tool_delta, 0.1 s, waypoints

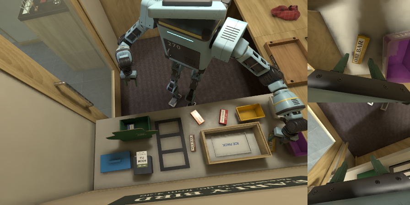R -308 1038 601, -3 97 -25, 100 1 -10, 68. L 634 1128 171, -9 97 -24, 95 1 -31, 57. Base. Camera 1182, -12 91 39, 99 13 0

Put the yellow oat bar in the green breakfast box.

R499500500499501501500 L501500502500500500500 B500500500
